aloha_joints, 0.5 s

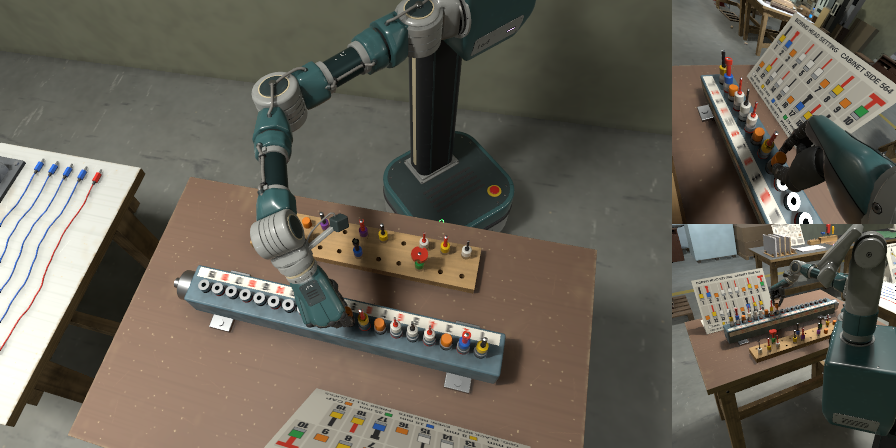R joints 87 91 -80 69 107 -63 -11, 471 -609 925, 4 23 -97, 98 -18 -1, 6, tips 16 32 124, 15 61 125, 6 45 63, -10 43 56, -22 42 51. Torso joints 576. Base. Camera 808 -673 1874, -47 13 -87, 49 86 -13
[1.524, 1.596, -1.401, 1.210, 1.876, -1.101, -0.191, 0.06, 0.016, 0.032, 0.124, 0.015, 0.061, 0.125, 0.006, 0.045, 0.063, -0.010, 0.043, 0.056, -0.022, 0.042, 0.051, 0.576, 0.000, 0.000, 0.000]

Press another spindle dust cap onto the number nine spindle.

[1.525, 1.598, -1.400, 1.213, 1.873, -1.102, -0.188, 0.00, 0.018, 0.047, 0.119, 0.018, 0.045, 0.119, 0.006, 0.045, 0.063, -0.010, 0.043, 0.055, -0.021, 0.041, 0.052, 0.576, 0.000, 0.000, 0.000]
